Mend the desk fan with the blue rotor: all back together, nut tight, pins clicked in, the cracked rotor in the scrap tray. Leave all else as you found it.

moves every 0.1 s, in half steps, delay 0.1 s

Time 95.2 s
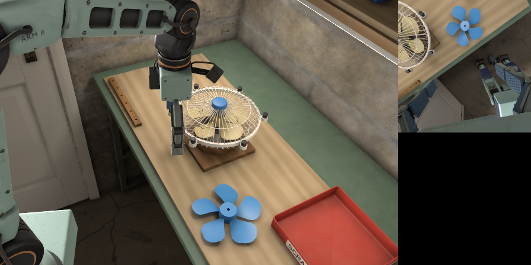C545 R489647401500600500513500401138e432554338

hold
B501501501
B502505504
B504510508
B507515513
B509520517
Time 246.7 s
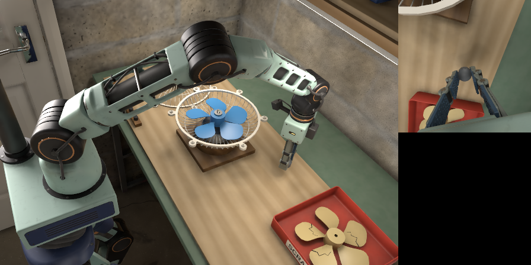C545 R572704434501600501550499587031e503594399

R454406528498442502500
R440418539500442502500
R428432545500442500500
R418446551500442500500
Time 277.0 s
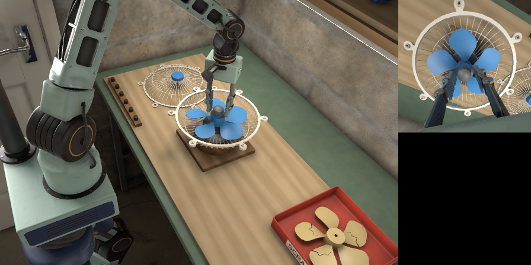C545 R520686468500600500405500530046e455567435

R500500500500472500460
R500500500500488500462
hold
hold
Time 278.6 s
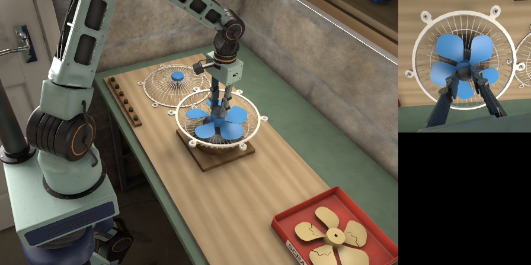C545 R520686468501600500438500578031e452568438

R498502500500502502515
hold
R500500500500502500500
hold
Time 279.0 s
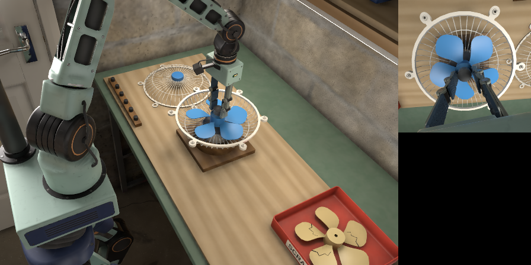C545 R520687468500600501438499579043e452569438

R500488500
R500472500
R494456512500492500520
R482450536500478500500
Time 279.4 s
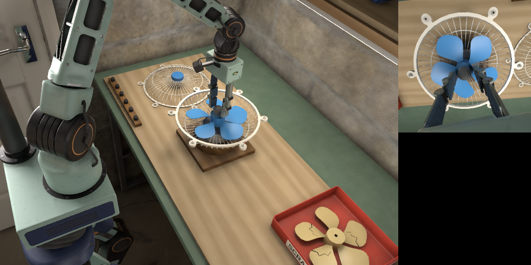C545 R520684468500600501439500579046e451568437

R471458564498464500500
R459480586498456500500
R453496598500454500500
R451502602500454500500
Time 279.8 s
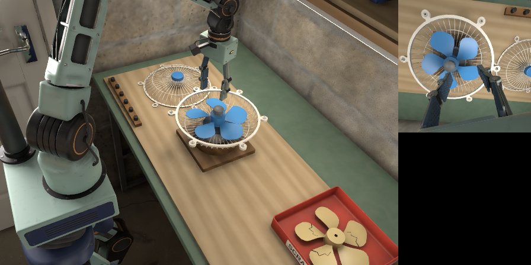C545 R516676478500600500425500566066e448567438

R451504602500454500500
R453510602502454500500
R453514600502456500500
R453516600502456500500
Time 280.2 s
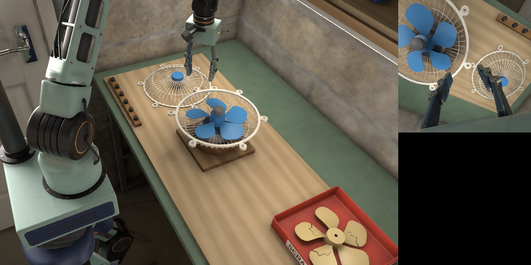C545 R504677503500600499405500532066e446572446

R453520598502454500500
R453528598502454500500
R455536596500454500500
R457548592502454500500
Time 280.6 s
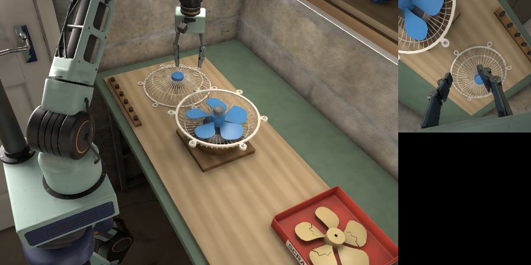C545 R496680522500600500400500502066e446582457

R463562580502456502500
R471576564502456500500
R480578544502464500500
R490562522502476500500
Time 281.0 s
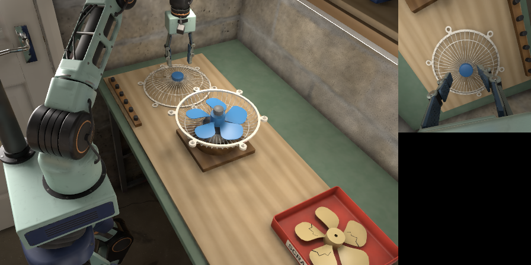C545 R487694542500600499407500464066e448598468

R498536508502486500500
R500516502
R500504500502500500500
hold
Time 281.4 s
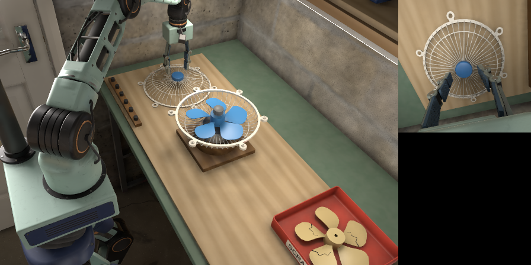C545 R485703545500600499412500453066e449604471

hold
R502512500
R504526500
R504534500
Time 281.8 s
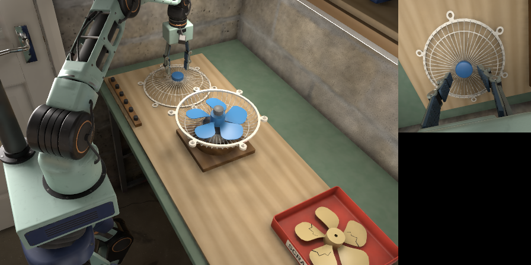C545 R485704545500600500412500453066e449603471

R502530502
R500518500
R500506500
hold
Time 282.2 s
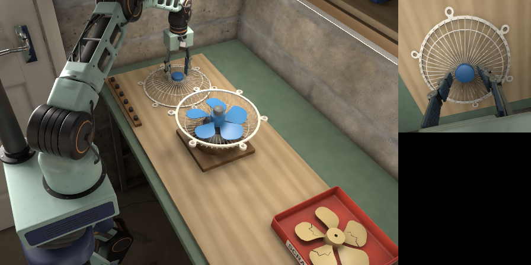C545 R486710546500600500412500453066e450607472

R500500500500500500460
R500500500500500500460
R500500500500500500460
R500500500500500500460
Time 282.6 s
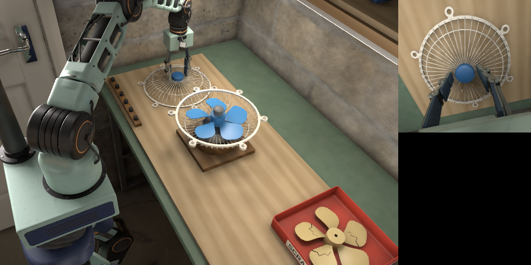C545 R486710546500600500412500453057e450607472

R500500500500500500460
R500500500500500500490
R500500500500500500490
R500500500500500500490
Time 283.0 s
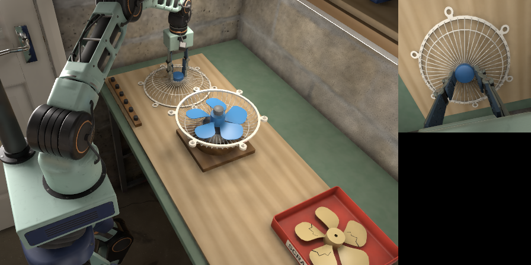C545 R486710546500600500412500453046e450606472

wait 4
R500482500
R500462500
R500432500
R500410500
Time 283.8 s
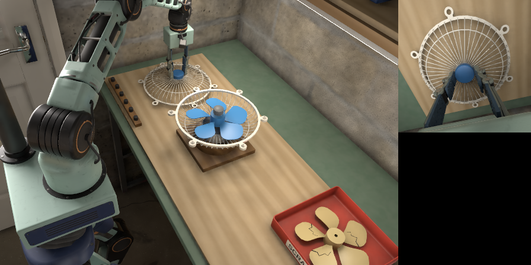C545 R486706546500600500412500453045e450605472

R500396500
R500396498
R506400490
R512410474
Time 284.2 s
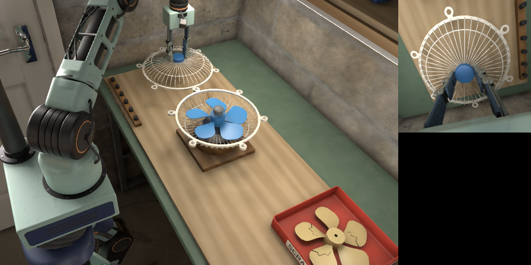C545 R486686545500600500412500453045e448597468

R524432448
R535450424
R543464410
R545474406
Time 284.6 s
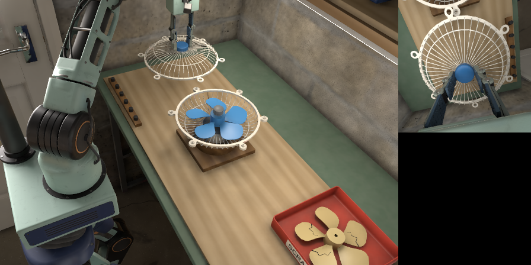C545 R490670535500600500412500453045e448585459

R543482406
R543486406
R543490406
R543492406
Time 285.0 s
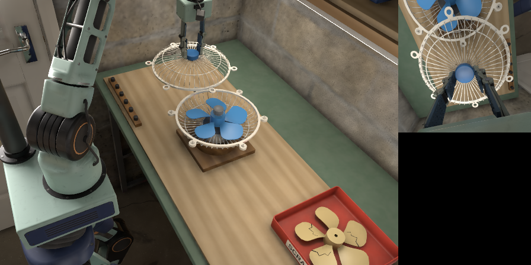C545 R499666515500600501412500453045e449573446

R545494406
R545494404
R543496406
R543496408
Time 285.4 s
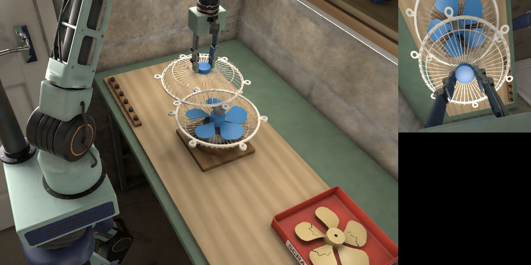C545 R509665493500600500412500453045e450566434

R543498408
R541500414
R529504434
R520506458
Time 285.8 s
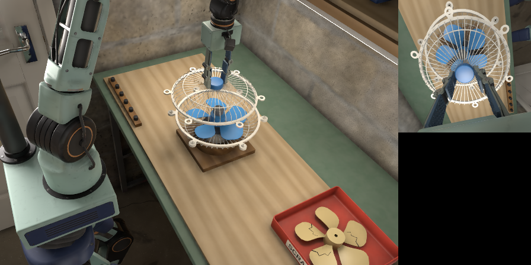C545 R517665474500600501412500453045e451562425

R510504480
hold
hold
hold
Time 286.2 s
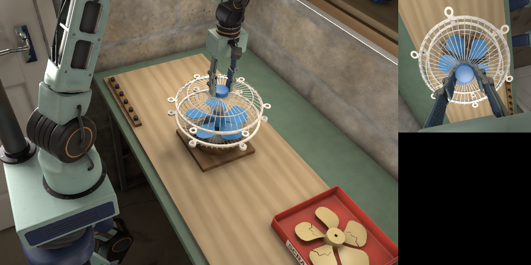C545 R520666468500600500412500453045e452561423

R500500500
R500504500
R500508502
R500508502
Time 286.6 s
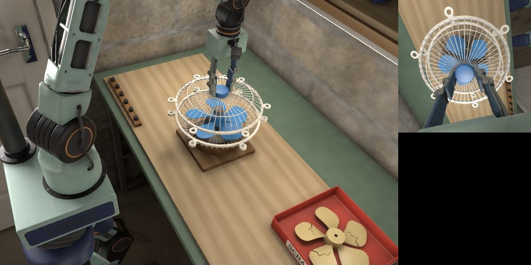C545 R520666468500600500412500453045e452561424

R500506500
R498506500
R500508502
R500508502
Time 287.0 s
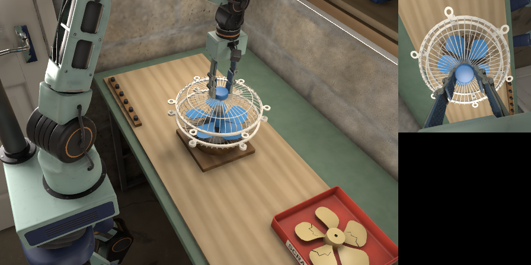C545 R520668468500600500412500453045e453562424

R500508500
R500508500
R500508500
R500510500
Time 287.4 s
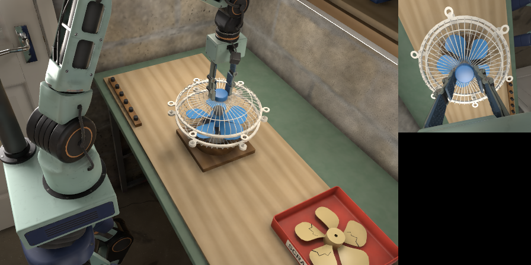C545 R520670468500600500412500453045e453562425

R500510500
R500510500
R500508500
R500508500
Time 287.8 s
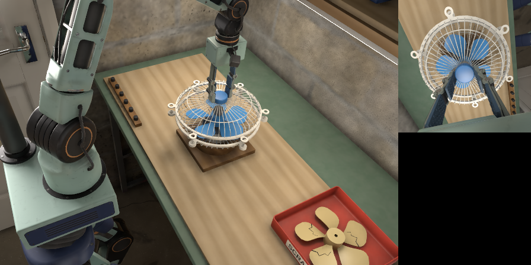C545 R520672468500600500412500453045e454563426

R500510500
R500510500
R500510500
R500508500
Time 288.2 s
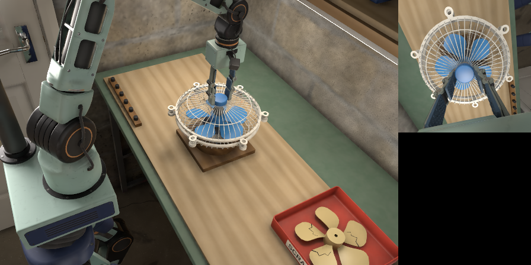C545 R520675468500600500412500453045e454563427

R500508500
R500510500
R500510498
R500510498
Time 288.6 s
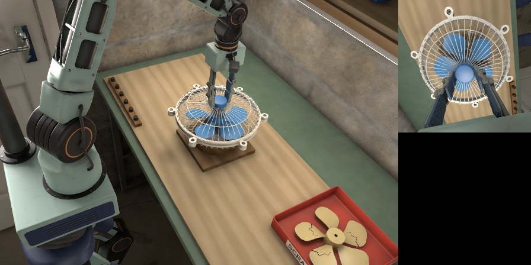C545 R520677468500600500412500453045e455564427

R500508500500500500520
hold
hold
hold
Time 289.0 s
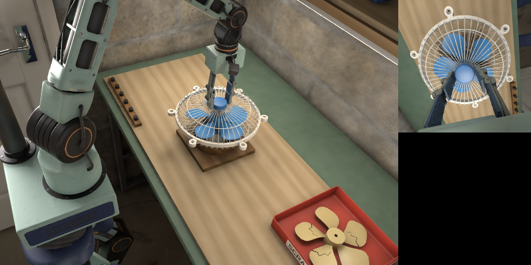C545 R520679468500600500412500453057e456564428

hold
hold
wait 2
R500482500
R496464502
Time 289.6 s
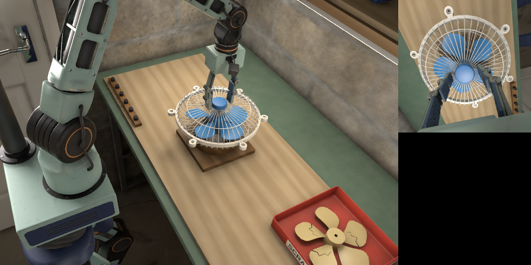C545 R520678468500600500412500453066e456564428

R476458516500496500500
R454466534500492500464
R432478553500490500500
R419490561500490500500
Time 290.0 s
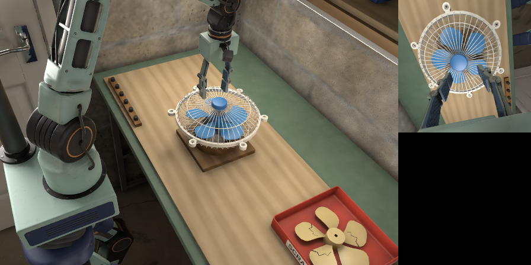C545 R513670473500600500413500450063e451562425

R413498567500488500500
R411500569500488500500
R411502567500488500500
R411504567500488500500
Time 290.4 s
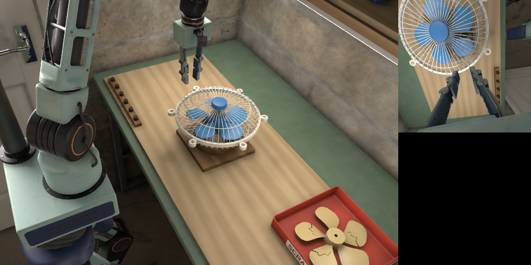C545 R495670488500600500418500443030e445561427

R413506567500488502500
R413508567500488502500
R413510567502488500500
R413512567502490500500
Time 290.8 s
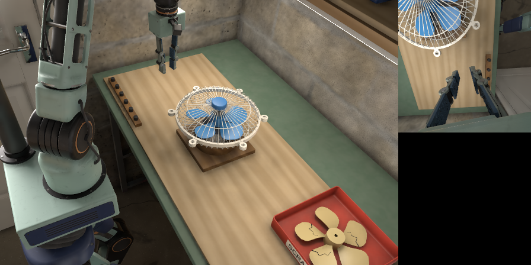C545 R476671503500600499423500436030e440562432

R411514567500490502500
R413518567500488502500
R417522563502488500500
R415526565502488500500
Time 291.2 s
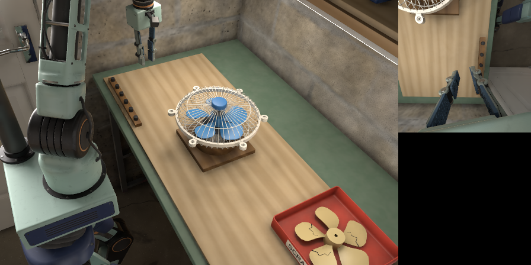C545 R457675518500600499429500429030e435566440

R415530565502488500500
R417536565500488502500
R419542561500488502500
R425552557502488500500
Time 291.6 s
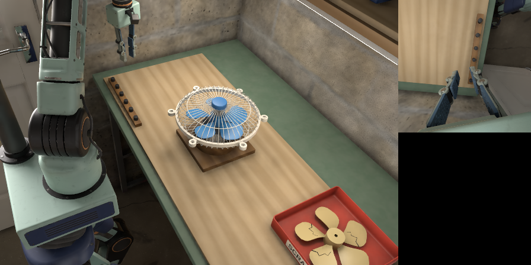C545 R441680530500600499435500424030e430574451

R428564553502488500500
R436574549502490500500
R452586538502490500500
R466590526502490502500
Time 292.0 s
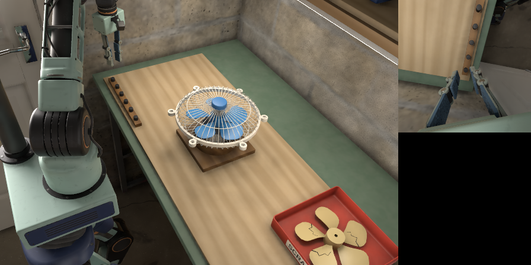C545 R426694542500600499442500419030e424586463

R484572514502492502500
R494550506502494500500
R498524502
hold
